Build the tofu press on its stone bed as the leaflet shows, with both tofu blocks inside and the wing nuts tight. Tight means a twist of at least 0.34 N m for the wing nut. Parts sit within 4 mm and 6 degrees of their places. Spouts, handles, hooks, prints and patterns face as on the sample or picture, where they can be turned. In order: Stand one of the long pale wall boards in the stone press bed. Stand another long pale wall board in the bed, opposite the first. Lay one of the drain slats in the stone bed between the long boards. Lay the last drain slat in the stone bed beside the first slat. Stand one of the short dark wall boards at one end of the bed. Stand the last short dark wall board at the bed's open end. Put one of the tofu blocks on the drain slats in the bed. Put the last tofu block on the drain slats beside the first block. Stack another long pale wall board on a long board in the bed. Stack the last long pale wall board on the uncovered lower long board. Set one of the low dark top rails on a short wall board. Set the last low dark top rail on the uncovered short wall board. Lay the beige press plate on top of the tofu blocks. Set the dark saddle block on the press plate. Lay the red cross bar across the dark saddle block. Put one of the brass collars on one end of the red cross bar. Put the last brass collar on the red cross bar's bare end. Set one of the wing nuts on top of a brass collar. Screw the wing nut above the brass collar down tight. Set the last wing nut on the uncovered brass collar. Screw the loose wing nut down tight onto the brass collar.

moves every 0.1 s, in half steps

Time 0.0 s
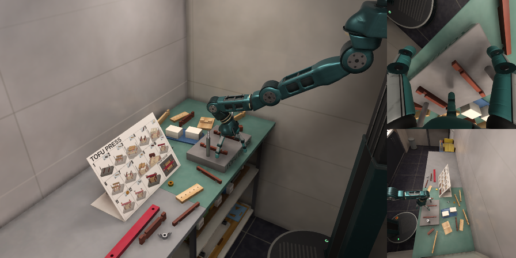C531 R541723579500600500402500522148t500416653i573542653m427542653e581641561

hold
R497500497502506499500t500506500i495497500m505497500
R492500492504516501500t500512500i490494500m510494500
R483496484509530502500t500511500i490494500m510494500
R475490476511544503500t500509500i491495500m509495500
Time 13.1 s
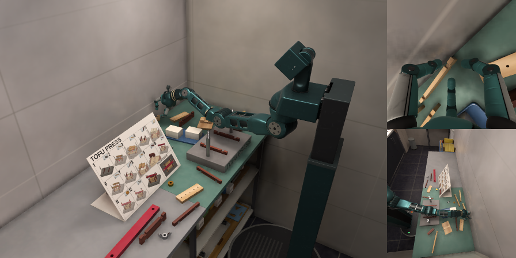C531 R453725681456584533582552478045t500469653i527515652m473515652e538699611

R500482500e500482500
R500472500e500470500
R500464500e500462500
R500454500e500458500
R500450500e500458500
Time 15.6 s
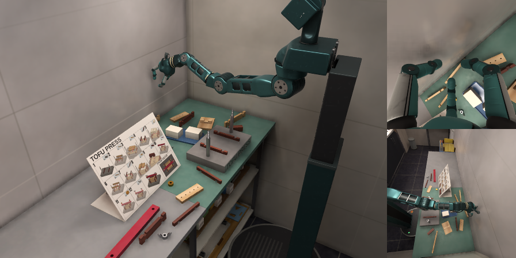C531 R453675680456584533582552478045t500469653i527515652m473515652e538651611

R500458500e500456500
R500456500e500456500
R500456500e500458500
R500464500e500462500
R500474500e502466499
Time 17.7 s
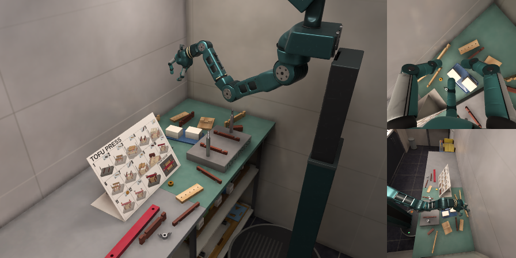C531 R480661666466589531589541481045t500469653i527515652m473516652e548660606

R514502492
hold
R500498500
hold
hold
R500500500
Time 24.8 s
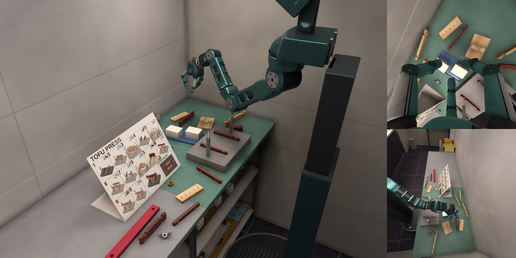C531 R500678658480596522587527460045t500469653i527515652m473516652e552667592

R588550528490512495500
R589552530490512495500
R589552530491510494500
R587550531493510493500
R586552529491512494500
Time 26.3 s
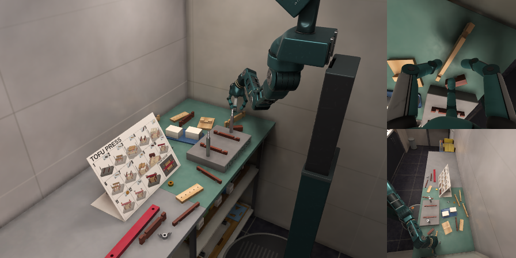C531 R564722677500600500570500429045t500469653i527515652m473515652e580669599

R500520500
hold
hold
hold
R499516498
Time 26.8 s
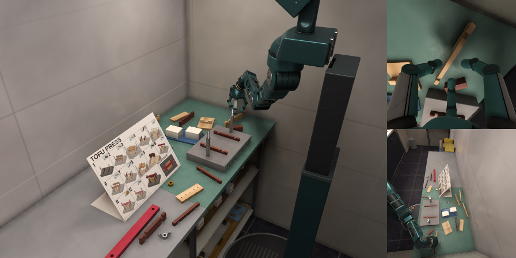C531 R564725677500600500570500429045t500469653i527515652m473515652e580669599

R497534499
R497544499
R498542501
R497534502
R493522507
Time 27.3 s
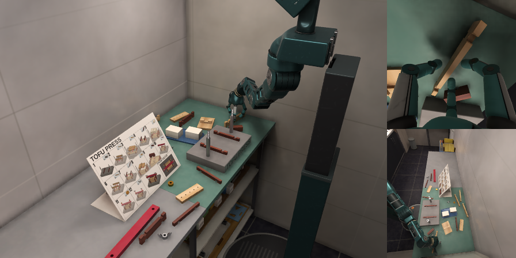C531 R564735678500600500570500429045t500469653i527515652m473516652e580668600

R494510506
hold
hold
hold
Rt500512500
Rt500515501
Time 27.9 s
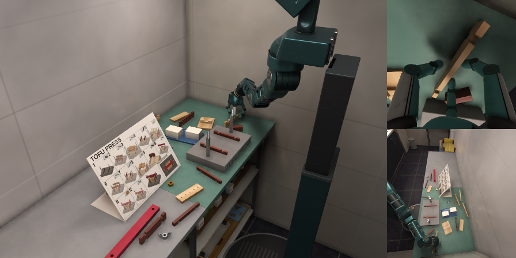C531 R563736678500600500570500429041t500476653i527515652m473516652e579667601

Rt500516500
Rt500515498
hold
hold
Rt500508497
Rt500511496
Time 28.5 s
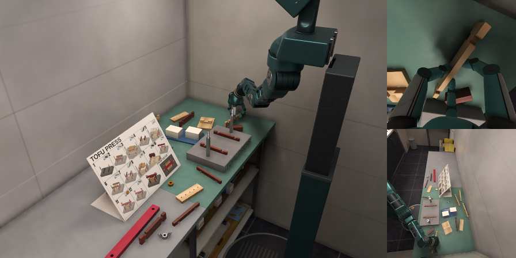C531 R563736678500600500570500429032t500491653i527516652m473516652e579667601

Rt500513495i499500500m501500500
Rt500514493
Rt500515491i498499499m502499499
Rt500515489
R500498500
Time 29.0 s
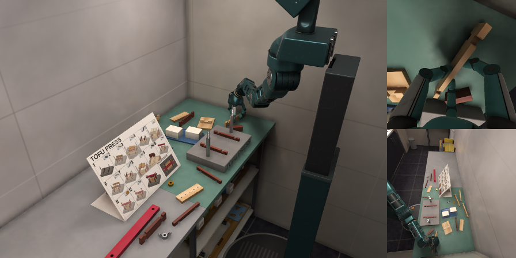C531 R563736678500600500570500429031t500493652i528516652m472516652e579667601

R500484500
R499464498
R498444497
R497430495501500502500
R493416481
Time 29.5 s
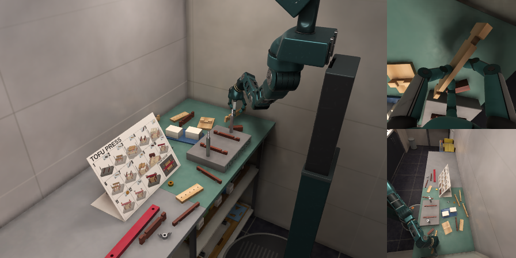C531 R563725678500600501570501429031t500493651i528516652m472516652e579669599

R489404467500500504500
R487402452501500506500
R489406441503502505500
R490412431504502507500
R493416424505502508500
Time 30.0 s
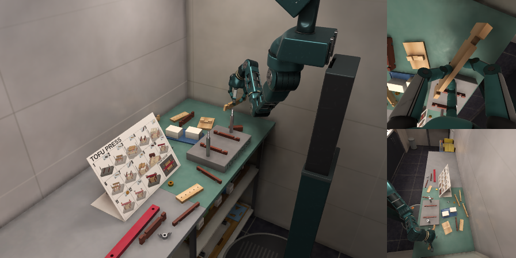C531 R560700665495600504569507428031t500493651i528516652m472516652e579676592

R496424418505504508500
R496434411507504507500
R494446403507502507500
R489460396507502507500
R482480391506500506500
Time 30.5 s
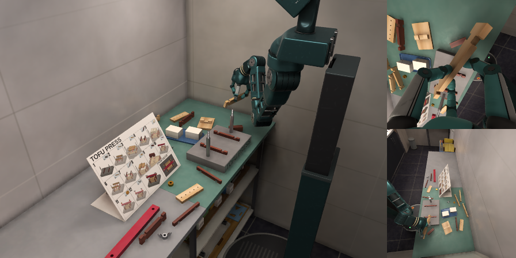C531 R558684641488598513566518427031t500493651i528516652m472516652e580684582

R473500392504496502500
R467520398499492498500
R461538404493488497500
R460554412491484494500
R463564417489482490500
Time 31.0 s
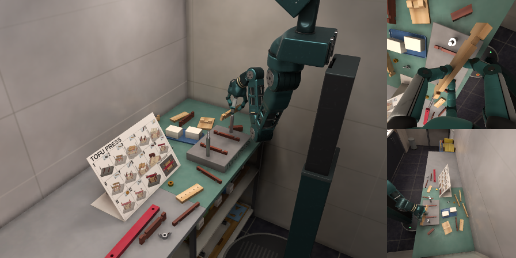C531 R550690614488599511572516433031t500493651i528516652m472516652e577693563

R467574424488482489500
R473582430490482487500
R481586443490482487500
R490584457493486488500
R495568477496492493500
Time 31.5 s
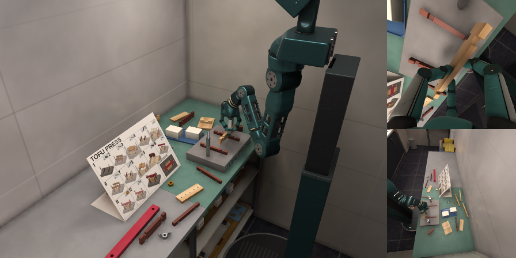C531 R544712597499600502583501444031t500493651i528516652m472516652e580697542

R499546491
R500522500
hold
R500500500
hold
hold
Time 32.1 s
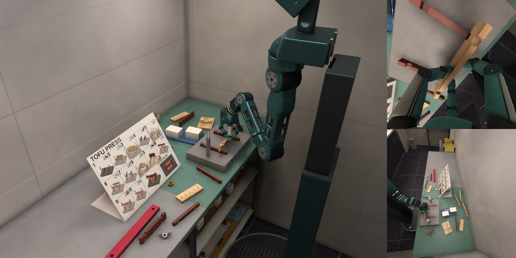C531 R544718596500600501584501445031t500493651i528516652m472516652e583698537

R500500500499500498500
R498502501497498495500
R498502501496498493500
R500502500495500492500
R500502500496500493500
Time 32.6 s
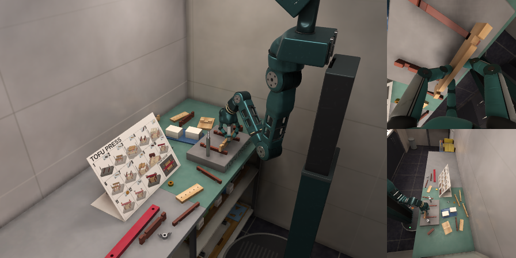C531 R544718596505600498584494446031t500493651i528516652m472516652e581698539

R500502500494500494500
R500504500494500494500
R498506501496500493500
R498510501497500495500
R501514502
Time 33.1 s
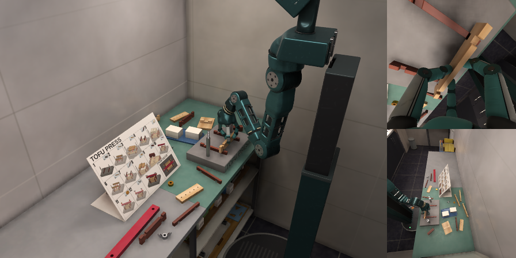C531 R543720596510599494583488446031t500493651i528516652m472516652e579697542

R500516500
R502516499
R500516500
R500514500
R500510500
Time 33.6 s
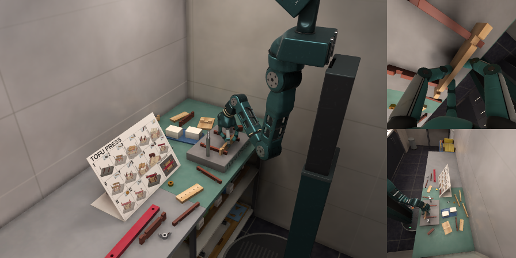C531 R544724596510599494583488446032t500493651i528516652m472516652e581698540

hold
hold
hold
Rt500486500i513508500m487508500
Rt500489497i514508499m486508499
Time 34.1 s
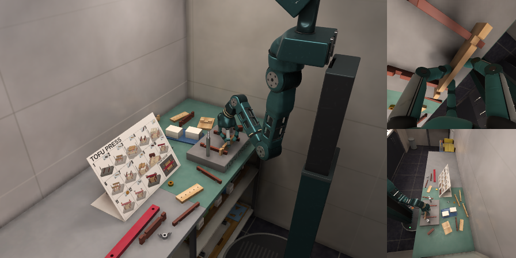C531 R544725596510599494583488446043t500488650i534519652m466519652e581698540

Rt500489497i514508499m486508499
Rt500493501i505503500m495503500
Rt500497504i498499501m502499501
Rt500500504i495497501m505497501
hold
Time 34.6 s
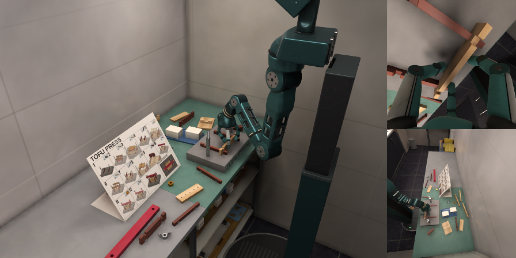C531 R544725596510599494583488446057t500480652i539522653m461522653e581698540

hold
hold
hold
R500490500
R500478500
R500466500
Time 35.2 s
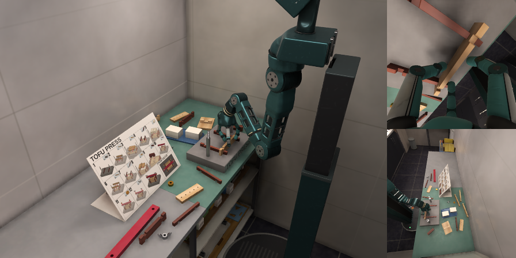C531 R544722596510599494583488446054t500480652i537522653m463521653e580697541

R500462500
R500468500
R500478500
R500488500
hold
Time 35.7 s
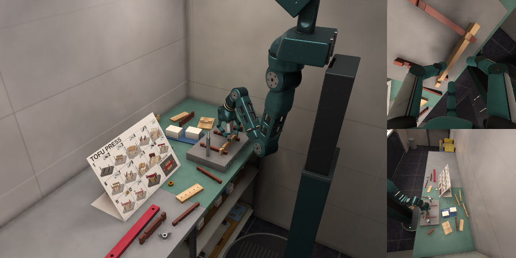C531 R544715596510599494583488446054t500480652i537522653m463521653e578697545

hold
R490486506501498502500t500493500i497498500m503499500
R479472515505496504500i493496500m507496500
R457462529509492506500i489494500m511494500
R436458542512490511500i489494500m511494500
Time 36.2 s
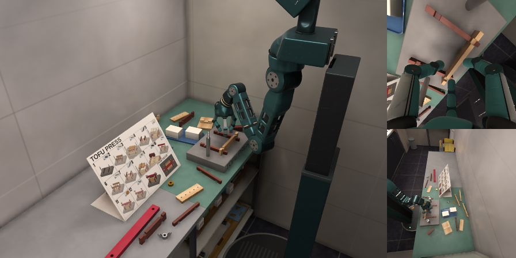C531 R537709600507600499586494449046t500474652i529517653m471517653e575696550

R423458550511492514500t500503499i496498499m504498499
R416458554511492514500t500513495i486492494m514492494
R414460556511492514500t500499500i499499500m501499500
R415460553511494514500t500504499i491495497m509495497
R417460552508496514500t500493503i503502503m497502503
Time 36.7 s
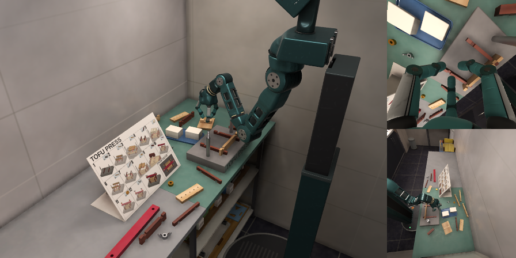C531 R514698615494599508589509455027t500479651i519511650m481511650e563690564

R415460553508496514500
R416462554507496512500
R414462556507496512500
R415464557506496510500t500499500
R417464556506496510500
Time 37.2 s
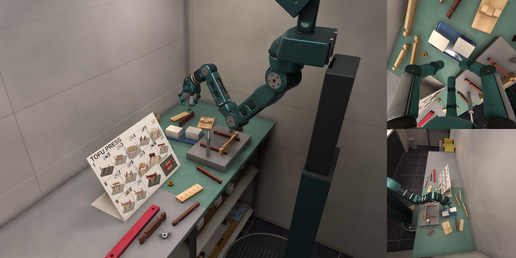C531 R491688630484598513589520459036t500474653i523513653m477513653e550679576

R417464556508496509500
R415464557508494509500
R414466556509494511500
R414464556510494513500
R416464554510492513500
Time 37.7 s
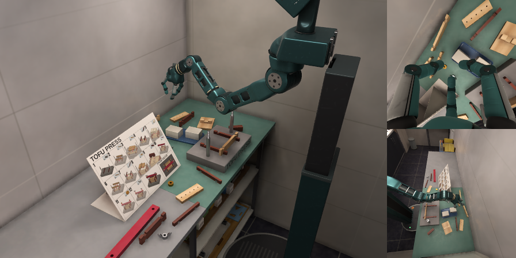C531 R468679645475595519589530466036t500473653i523513653m477513653e538664585

R416464554510492513500
R414464551512492516500
R414462551515494517500
R419462548518496517500
R428464543516498518500
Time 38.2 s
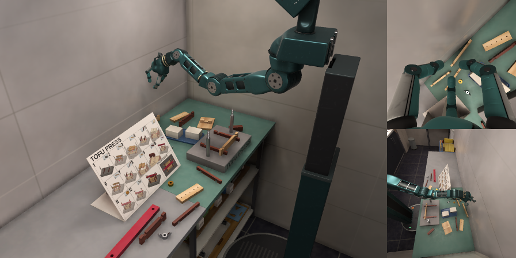C531 R446669659462588528586545475036t500473653i523513653m477513653e528644592

R446472531514500515500
R466480521511502510500
R483492511506502506500
hold
hold
